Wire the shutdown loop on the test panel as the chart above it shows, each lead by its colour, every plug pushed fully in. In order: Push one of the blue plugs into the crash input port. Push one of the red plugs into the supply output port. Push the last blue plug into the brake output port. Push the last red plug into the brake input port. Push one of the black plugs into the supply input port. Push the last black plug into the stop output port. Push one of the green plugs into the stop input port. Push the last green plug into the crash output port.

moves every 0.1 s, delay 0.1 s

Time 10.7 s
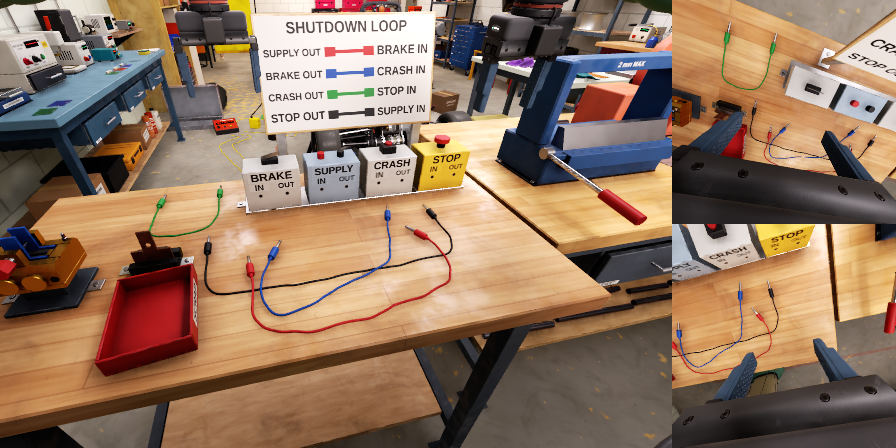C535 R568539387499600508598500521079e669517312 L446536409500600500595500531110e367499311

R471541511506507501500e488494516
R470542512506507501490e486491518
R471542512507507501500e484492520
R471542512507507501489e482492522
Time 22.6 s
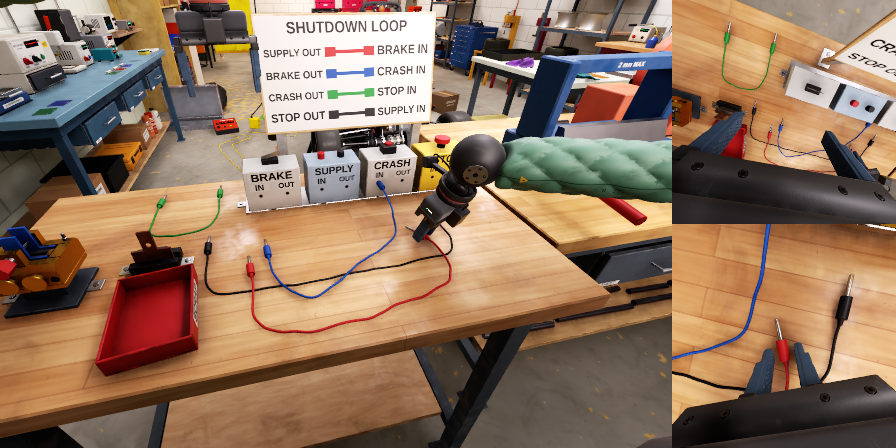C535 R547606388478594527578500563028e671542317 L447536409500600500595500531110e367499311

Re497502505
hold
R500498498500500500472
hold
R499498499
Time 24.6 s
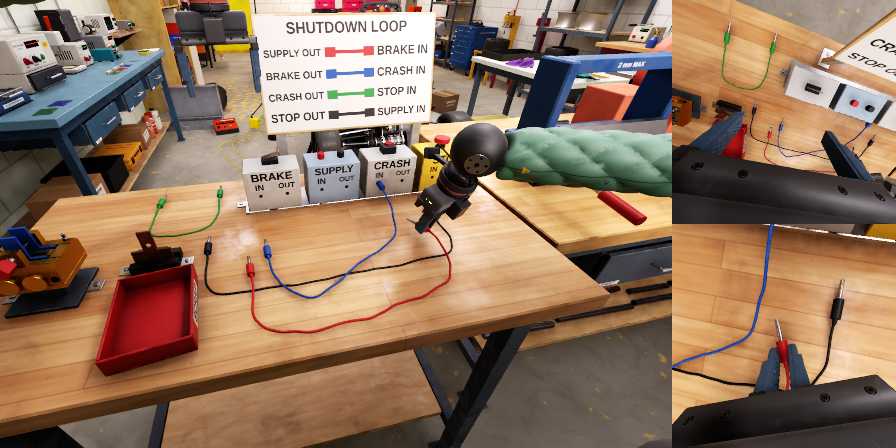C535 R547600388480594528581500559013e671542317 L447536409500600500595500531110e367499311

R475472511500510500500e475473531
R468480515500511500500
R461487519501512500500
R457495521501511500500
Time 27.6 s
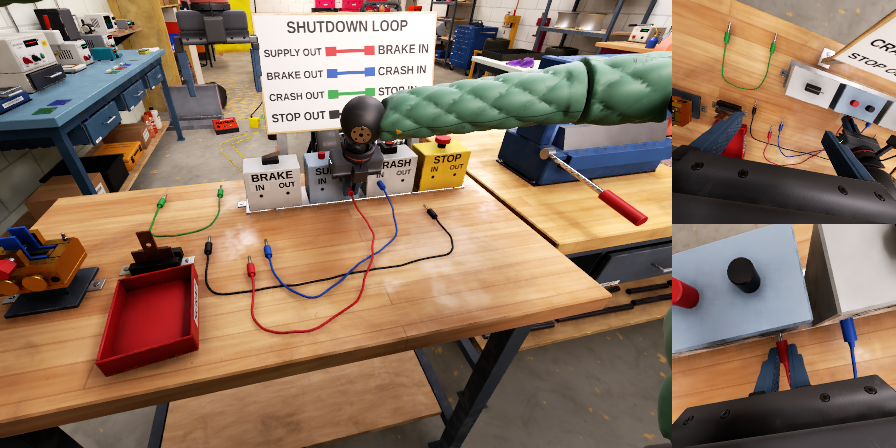C535 R508596419492593537598500522013e629520356 L447536409500600500595500531110e368499311

R497497510502500500500
R497498511
R497498511
hold
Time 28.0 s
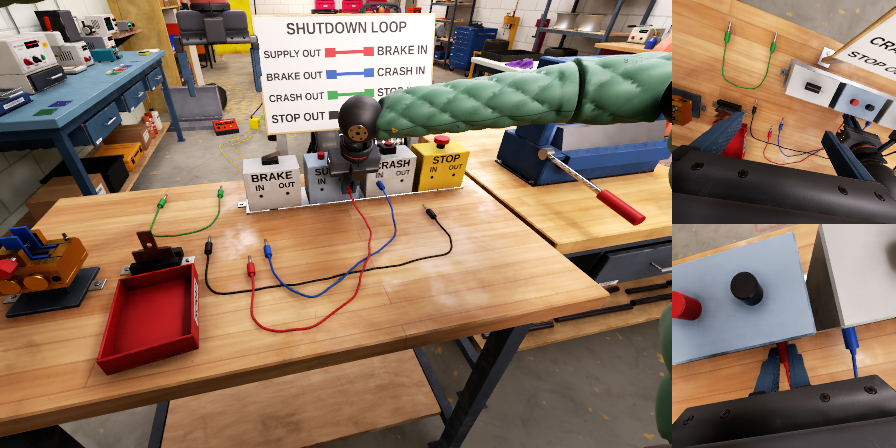C535 R507596422492593536598500522013e627520359 L447535409500600500595500531110e368499312

R497498511
hold
R497498510 L498499499500500500497
R498498505502500501500 L493501499501500500500
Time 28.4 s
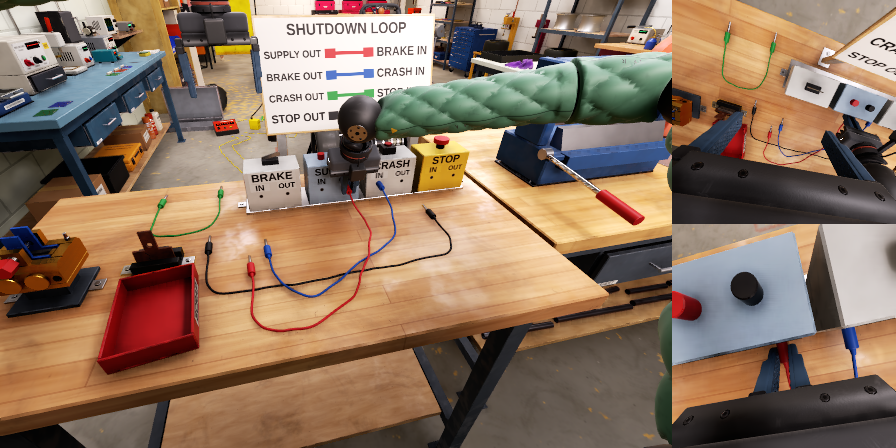C535 R507596422492593536598499522013e627520359 L447536410500600500595500531110e368500313

R499499500501500500515 L487504498502501500489
R499499499 L476508496503502501500
R499498498501500500500 L466510494504502501488
R499495496 L458513492505502501500
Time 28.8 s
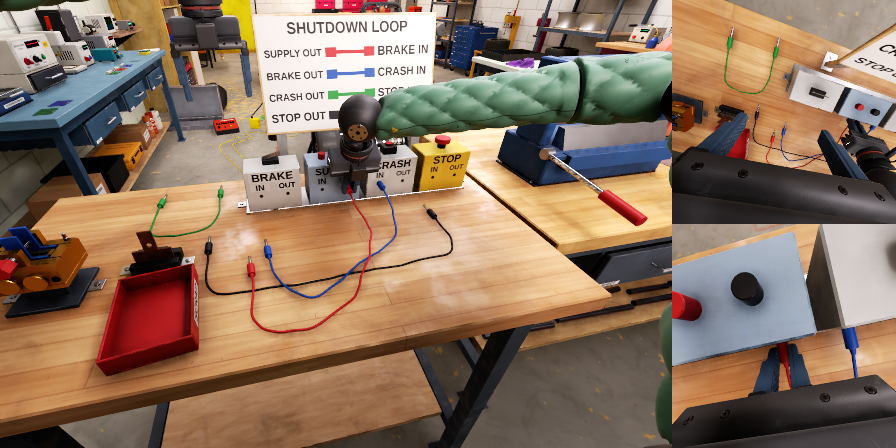C535 R507596421493593536598499522024e627520358 L441538409499600502596500529099e363501309

R499490493e497496501 L453515491506503502488e470514480
R498487488500499500500 L449517491506504502500e469516479
R493485483 L450518493506504501488e471517479
R485487476499499500500 L449520495506503501500e471521479
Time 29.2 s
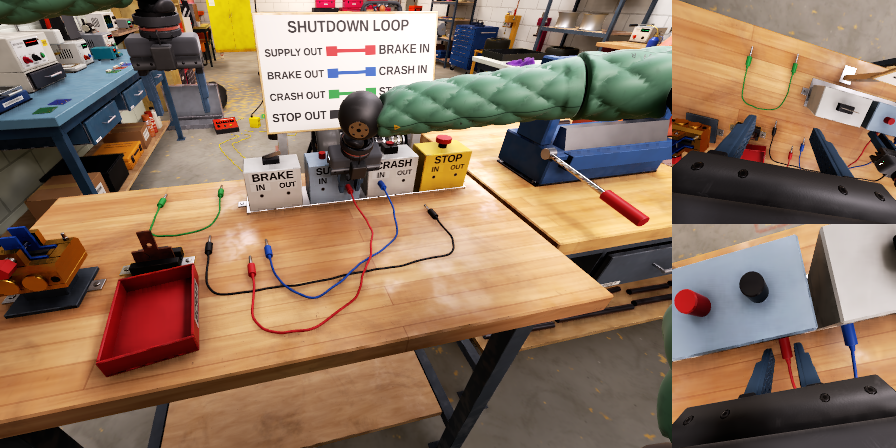C535 R507594418492593537598499522028e629518356 L422545406497599511597500525075e350505298

R477489470499499500500 L448520495506503502488e472522478
R469493465500498500500 L448520494506503502500e473521476
R466497462500498500500 L449519494507503501488e475521476
R465498460499498500500 L450518494507503501500e477521477
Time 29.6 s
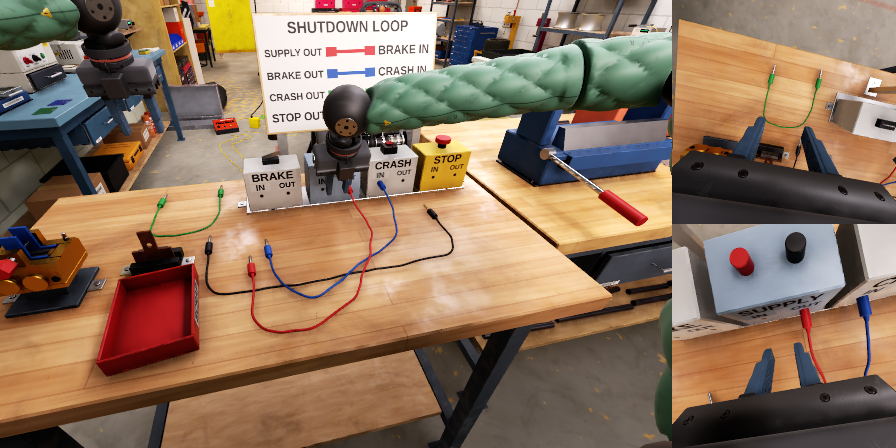C535 R498589407491593536597500524028e624514358 L400554405496598520598500520051e336513286

R464498460 L451518493506504501491e478521476
R464498459499498500500 L454516494506504501500
R464500460 L459514495505503501500
R466503462499499500500e459494515 L474509497503501501500
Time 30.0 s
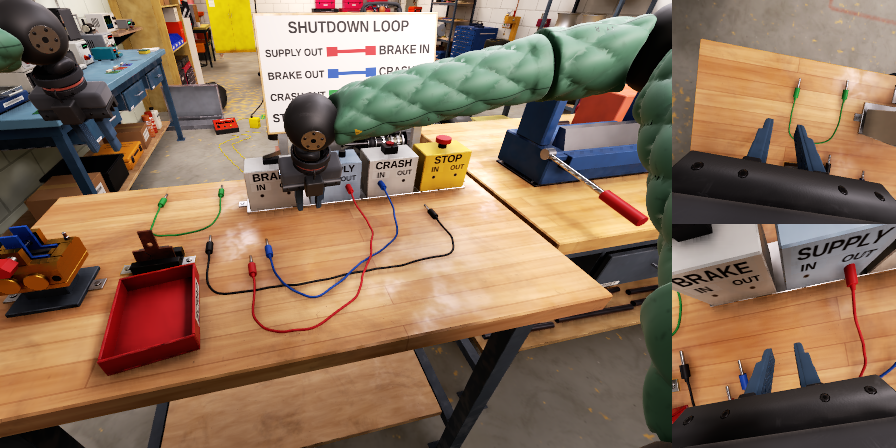C535 R483589390491593535596500527028e611509364 L380562403496596529599500515030e326521273

R468506463499498500500e458495514 L488504498502500501500
R473510469499498500500e463500513 L498500499
R479514475e467504512 L501498499500500500497
R488511483499499500500e478507509 L502498499500500500497
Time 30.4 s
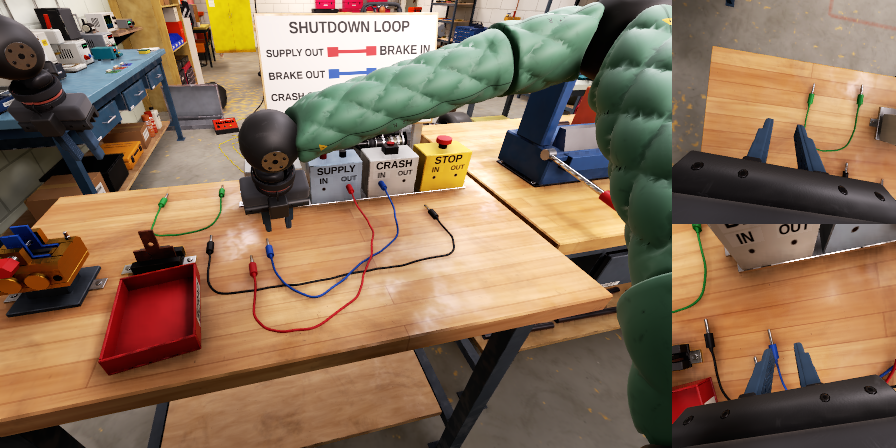C535 R470592375491594534596499529028e596506369 L372566402496595532599500514030e323524269

R495506492e489507506 L501498499
R499503497
hold
hold
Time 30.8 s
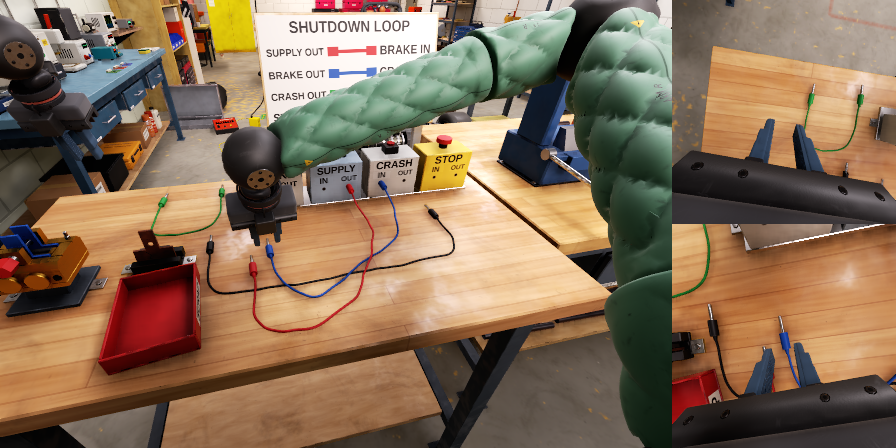C535 R466596371490594533596499529028e590507371 L372566402496595532599500514027e323524269

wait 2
L502498499
R503499500 L503497499
R504499500 L503496499
hold
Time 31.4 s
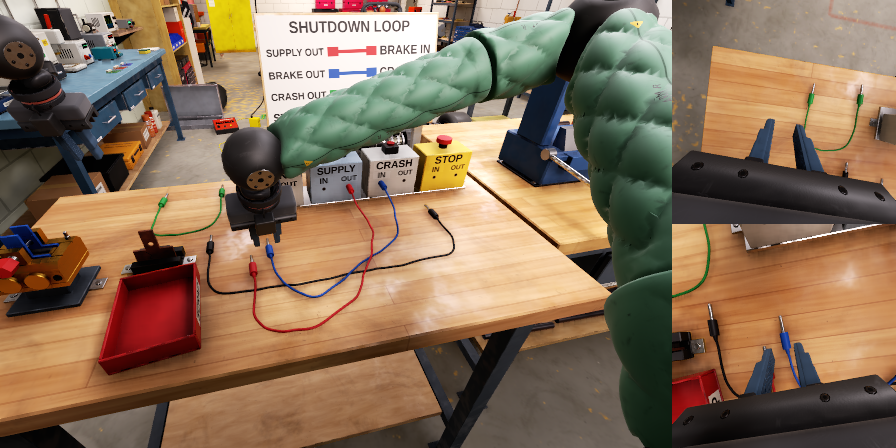C535 R466596371490594533596499529028e591507371 L372565402496595532599500514027e323523269

hold
hold
R501502500
R501506501
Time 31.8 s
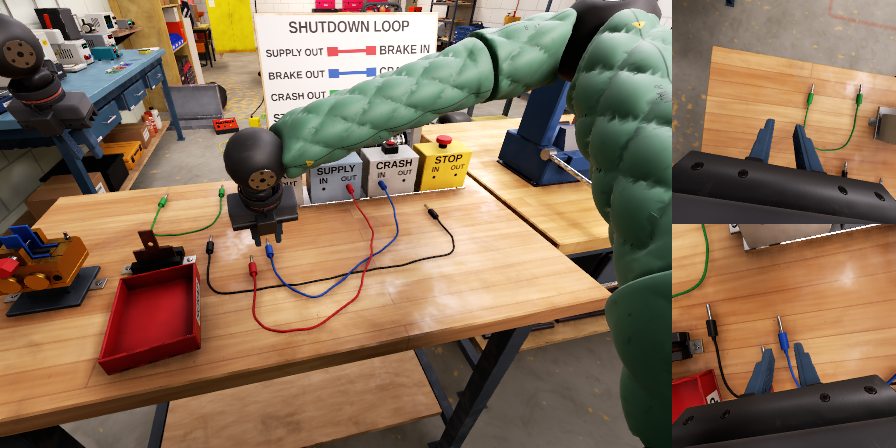C535 R466596371490594533596499529028e591507371 L372565402496595532599500514027e323523269

R500512502
R500516503
R500516503
R500514502
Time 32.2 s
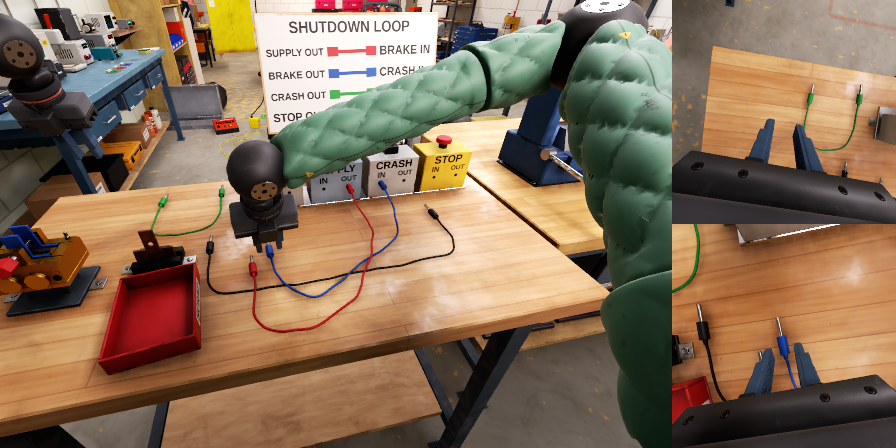C535 R466602372490594533596499529028e590510372 L372565402496595532599500514027e323523269

R500509501
R501505501
R501502500
hold
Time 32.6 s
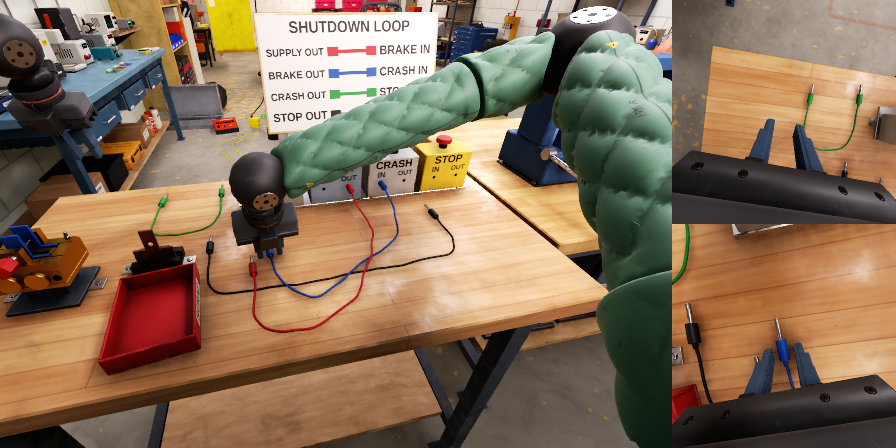C535 R466606373490594533596499529028e589513373 L372565402496595532599500514027e323523269

hold
R501499499500500501472
hold
hold
hold
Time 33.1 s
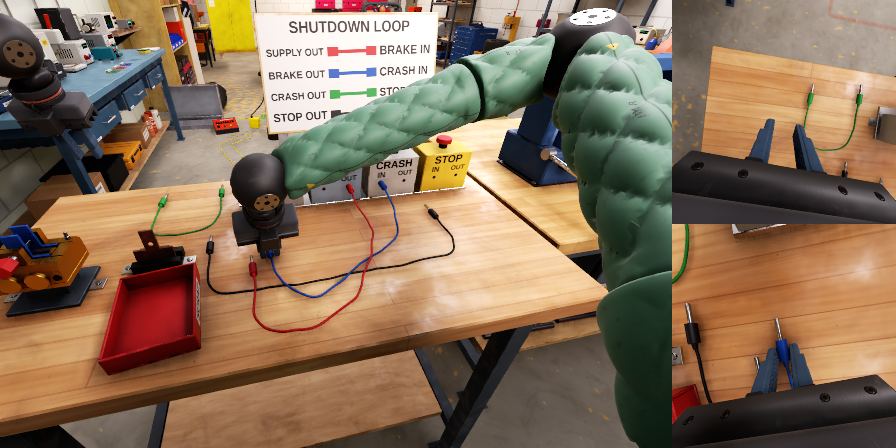C535 R465607373490594533596500529014e589514373 L372565402496595532599500514027e323523269

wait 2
R502496499
R502493499e498498500
R503489502
R505487506500501500500
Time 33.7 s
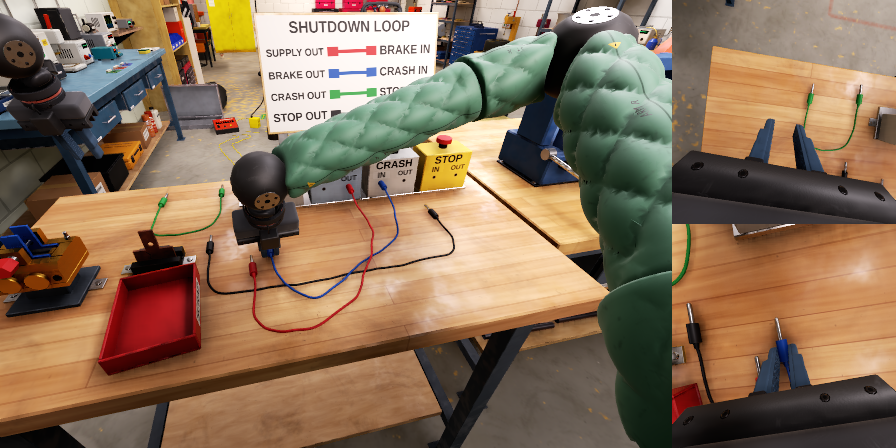C535 R466605373490594533596500530013e590512373 L372565402496595532599500514027e323523269

R508486515500502500500
R511485524500503500500
R514486533500503500500
R515488538500503500500e513503497
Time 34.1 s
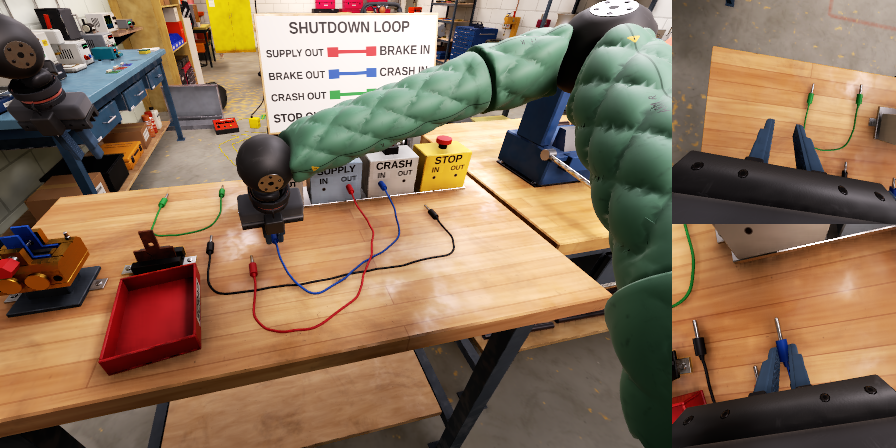C535 R468600380491594533596500527013e594511371 L372565402496595532599500514027e323523269

R514490539500503500500e509503498
R511492536500502500500e505505500
R508495528500502500500e501505501
R505497521e496507503
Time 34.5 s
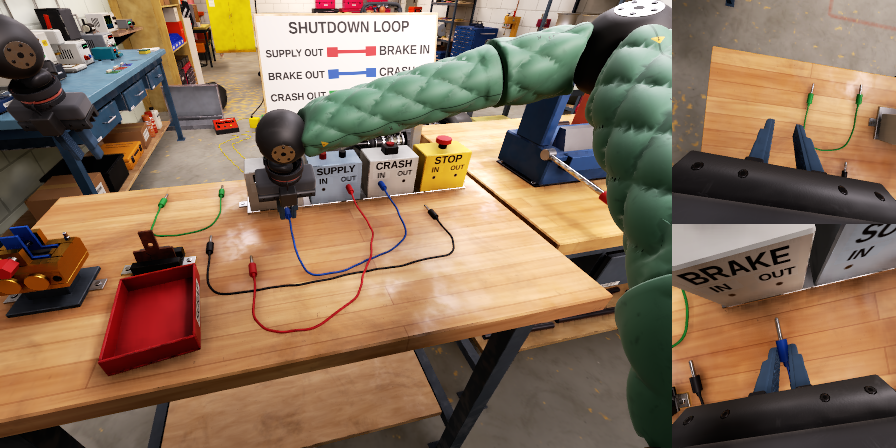C535 R473597396492594532597500523013e600512369 L372565402496595532599500514027e323524269

R502498512
hold
R501499500
hold
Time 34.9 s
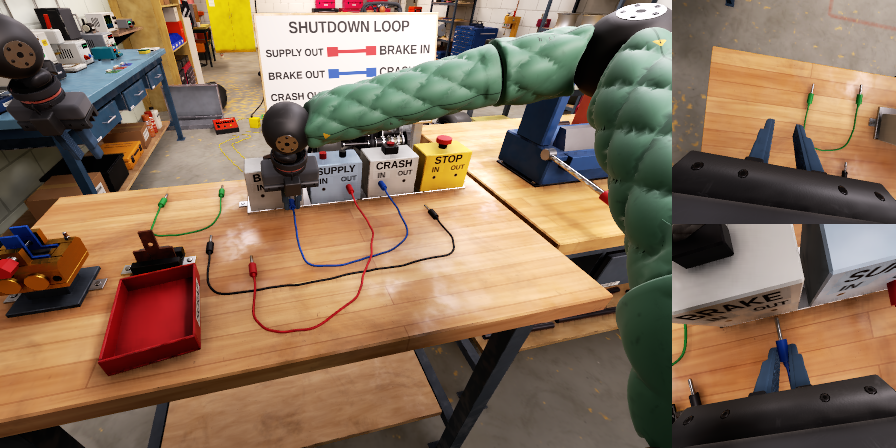C535 R475596402492594533598500522013e601512369 L372565402496595532599500514027e323523268

hold
R500499501
R500499503
R499499506
R499499508
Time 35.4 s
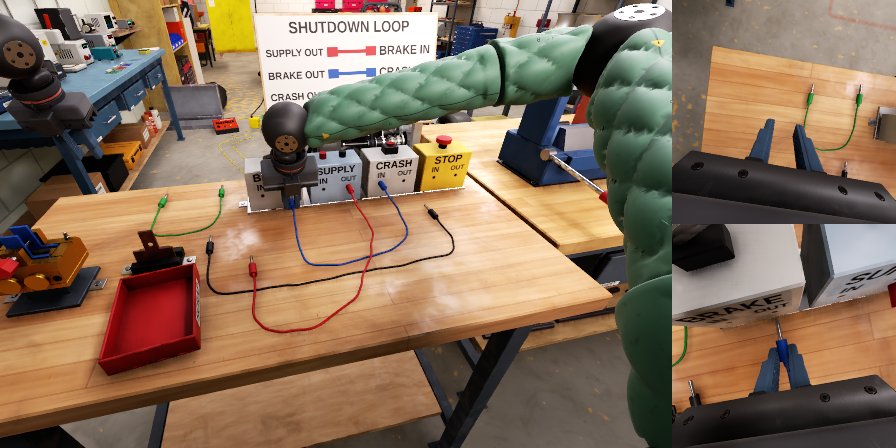C535 R474596403493594533598500522013e600513369 L372565402496595532599500514027e323523269

R499498510
R499498512
R498499514501500500500
R498499514503500500500
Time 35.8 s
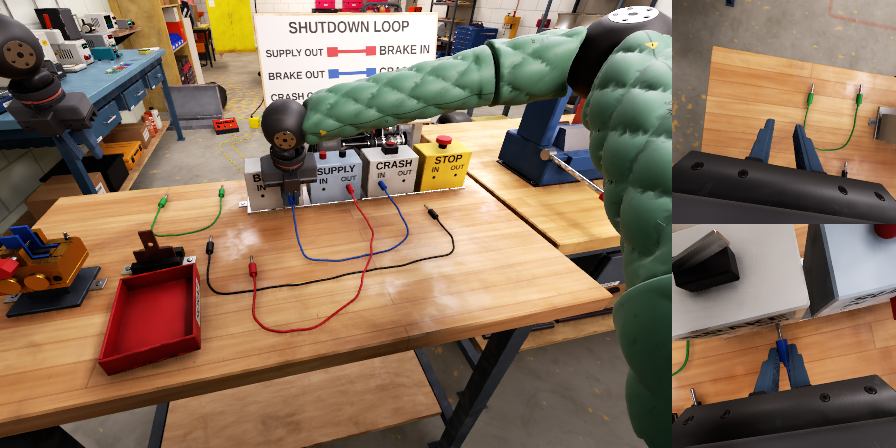C535 R473596408493594532598500522013e599513370 L372565402496595532599500514027e323523269

R498499514503500501500
R498498514503500501500
R498498512e492501503
R498498512
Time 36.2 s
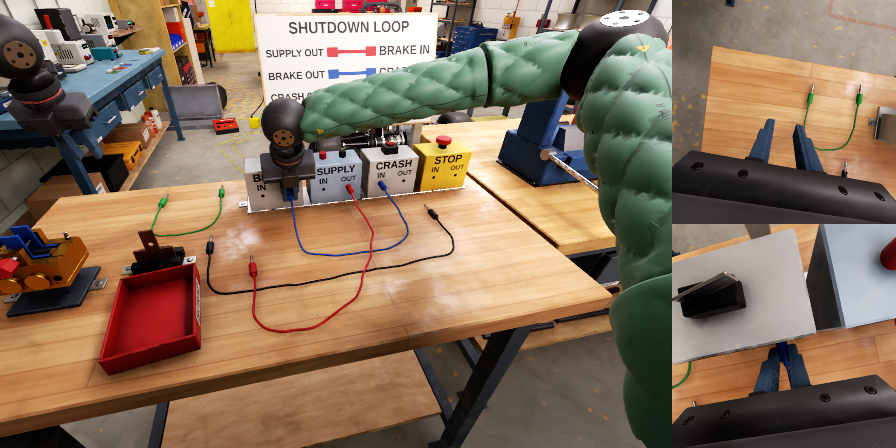C535 R472596412492594534597500522013e597514371 L372565402496595532599500514027e323524269

hold
hold
R500499505502500501500
R501499500500500500515
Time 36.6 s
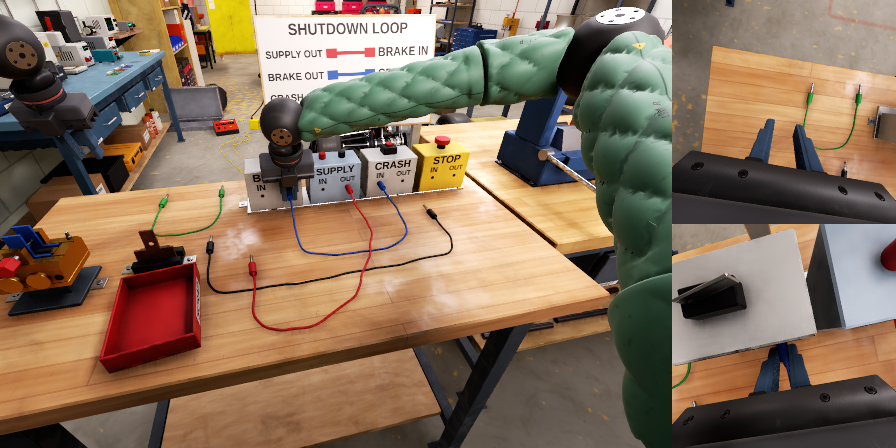C535 R472596414493594533598499522013e596514373 L372565403496595532599500514027e323524271

R501499499
R501499498
hold
hold
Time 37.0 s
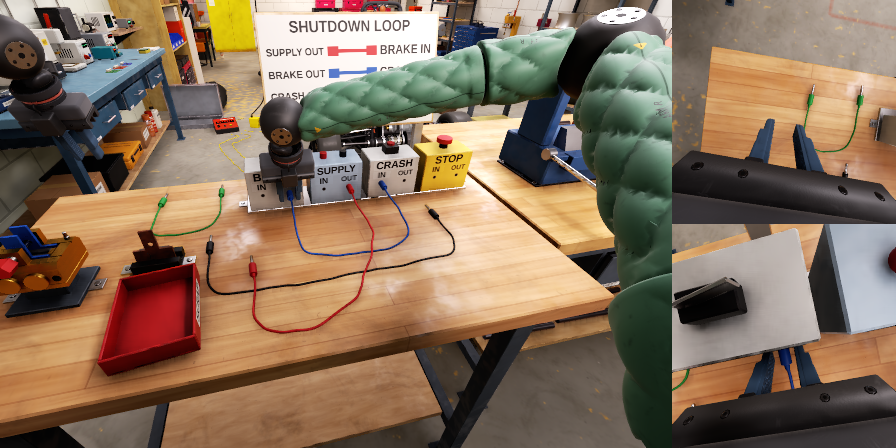C535 R472597412493594533598499522028e597513370 L372566402496595532599500514027e323523268

R502494496
R501493495
R500490490
R499487482500499500500
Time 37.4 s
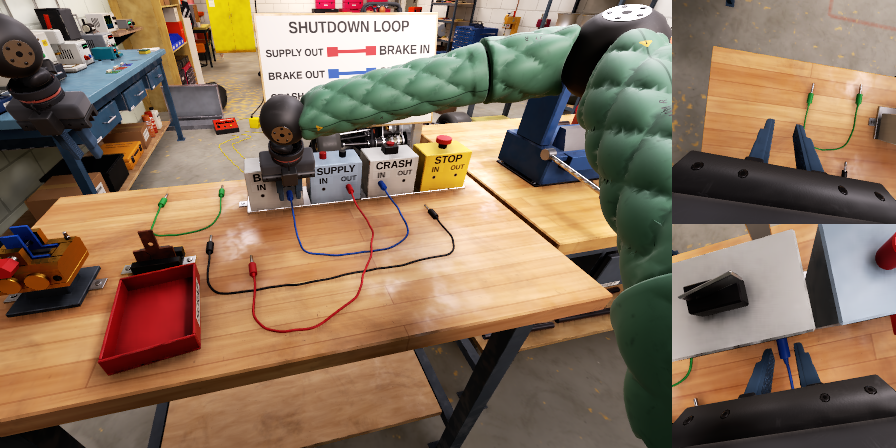C535 R472595411493594533598499522028e597513371 L372565402496595532599500514027e323523269

R497486470
R494488460500498500500e493492500
R491492453e488491501
R489496449500499500500e485492502
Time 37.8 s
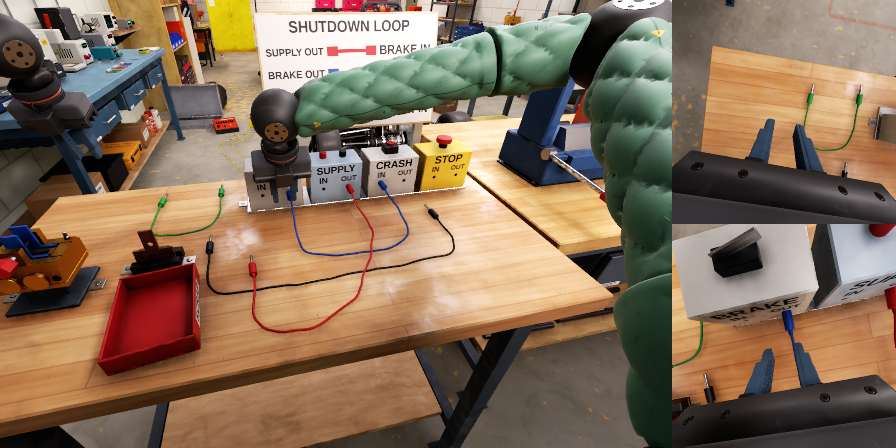C535 R470590399493594534597499524028e597509369 L372565402496595532599500514027e323523268

R489499449500498500500e483495503
R489500449e481496504
R489502449499498500500e478497505
R490505452e477499506
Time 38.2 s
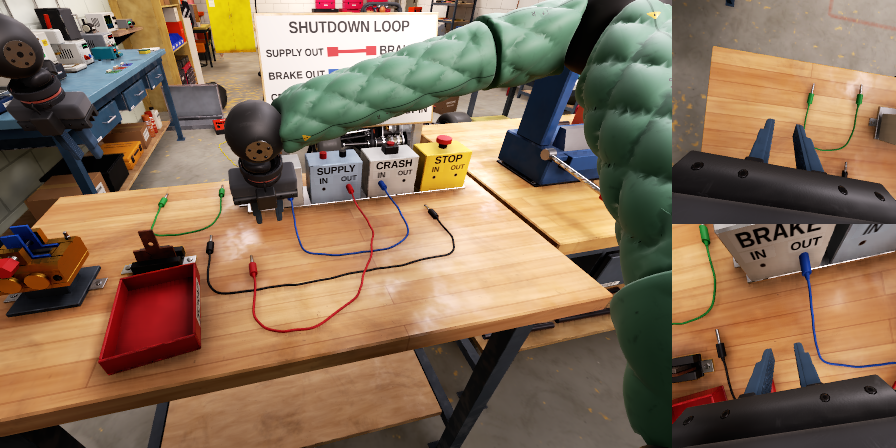C535 R465589378492594534597499526028e591504369 L372565402496595532599500514027e323523269

R491510458500499501500e477503507
R494514466500498501500e480507507
R497512479e486508506
R499507490
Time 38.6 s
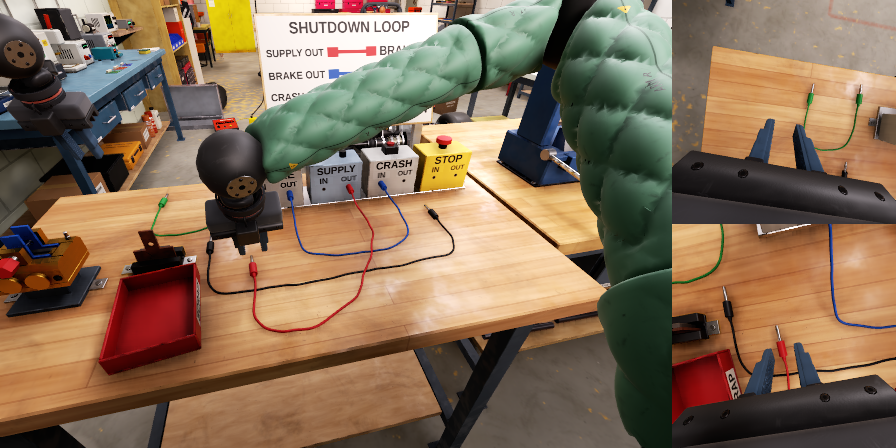C535 R461594360490594534596500528028e583503371 L372565402496595532599500514027e323523269

R501502496
R501500498
hold
hold
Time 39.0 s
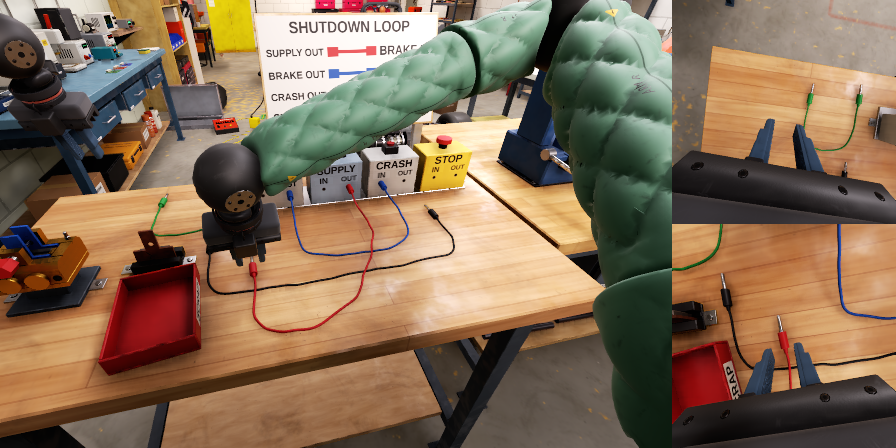C535 R461596357490594533596500529028e581504372 L373565402496595532599500514027e323523269

hold
hold
R501502500
R501506501
R501512502
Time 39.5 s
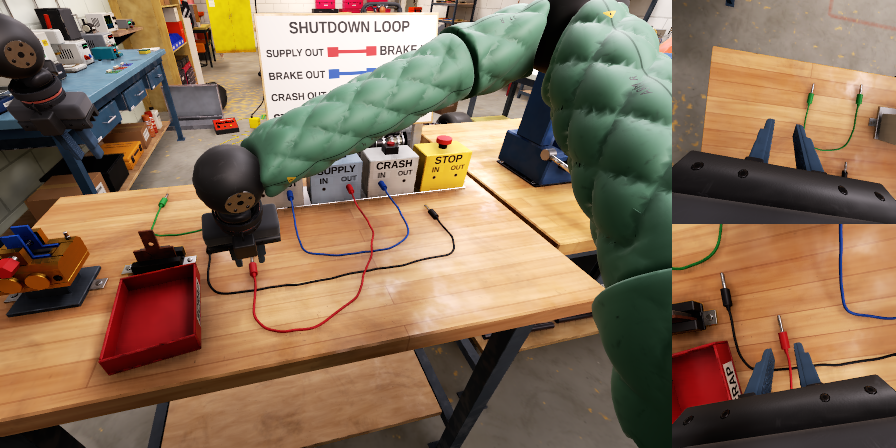C535 R460597357490594533596500529028e581504372 L372565402496595532599500514027e323523269

R500516504
R500517504
R500514503
R500509501500500500500
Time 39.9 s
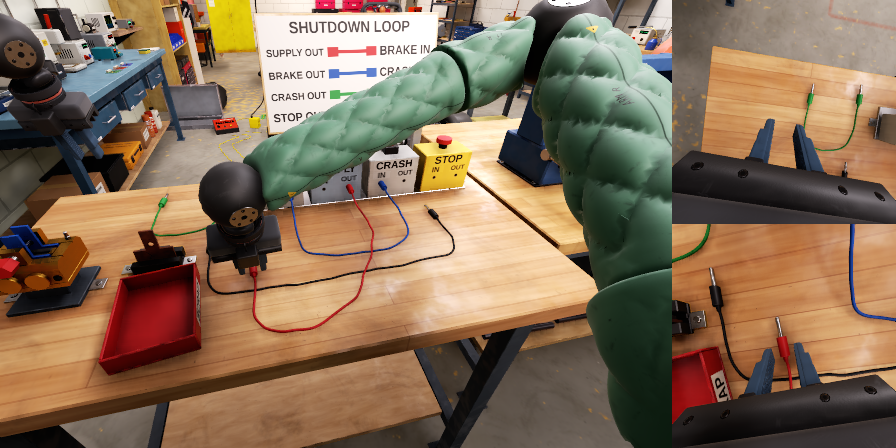C535 R460604359490594533596500529028e579509374 L372565402496595532599500514027e323523269

R501505500
R501501500
hold
R501499499500500500472
R501499499
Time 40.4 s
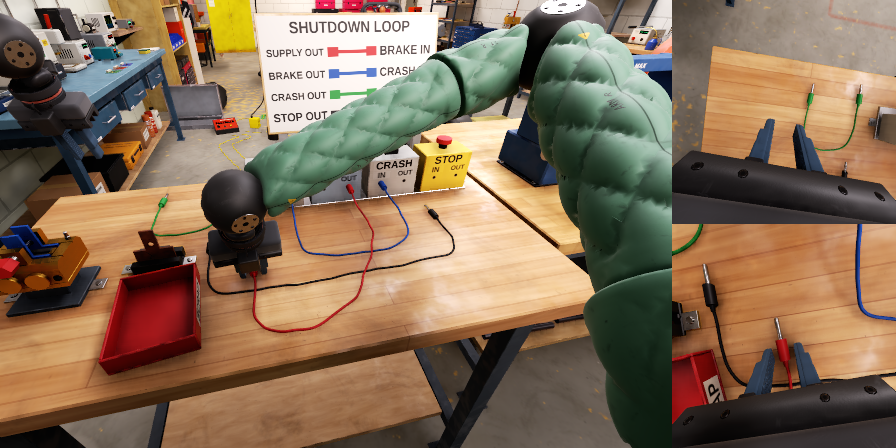C535 R460606360490594533596500529028e578511375 L373565402496595532599500514027e323523269

hold
hold
hold
hold
R501495499e499499500
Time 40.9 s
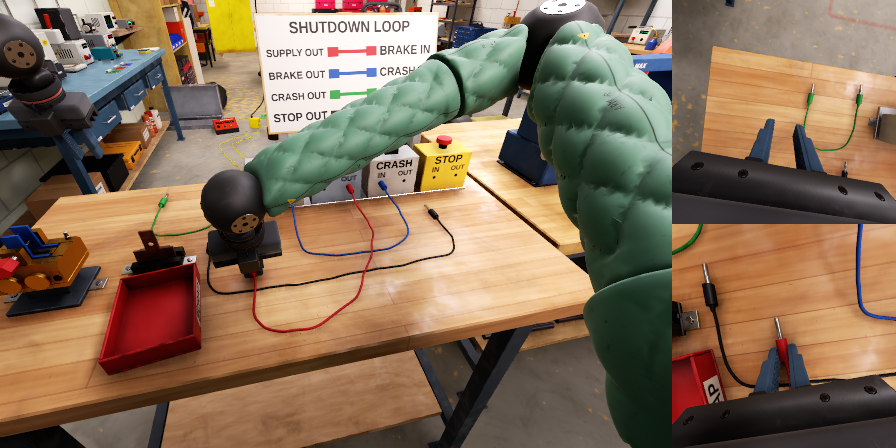C535 R460607360491594533596500529013e578511375 L373565402496595532599500514027e323523269

R502492499e500497499
R502488504
R502486511500501500500
R502485524500502500500
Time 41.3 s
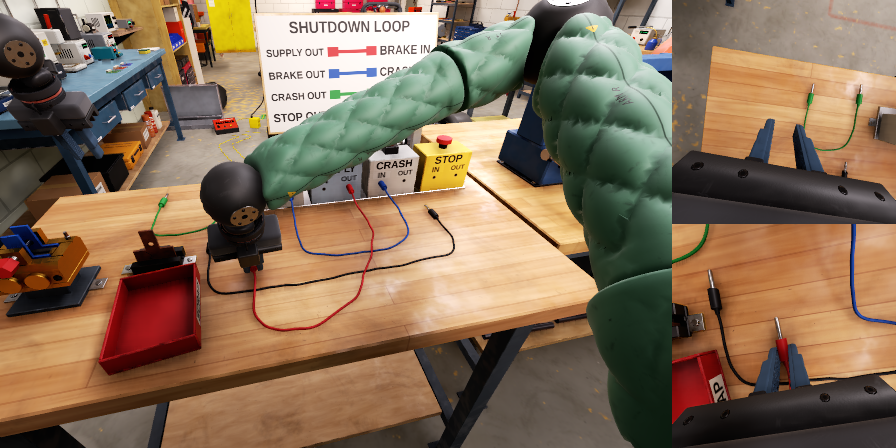C535 R460603361491594533596500529013e579508374 L373565402496595532599500514027e323523269

R501486534500502500500
R501488545501503501500e508504500
R501490549501503501500e505504500
R500491550501502500500
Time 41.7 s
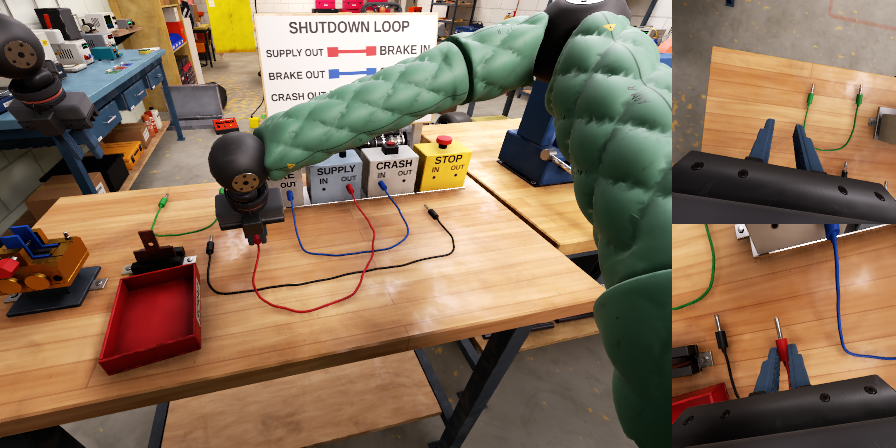C535 R460598377491594533597500525013e584508373 L373565402496595532599500514027e323524269

R500492546501502500500
R500495537
R500497527
R500498516
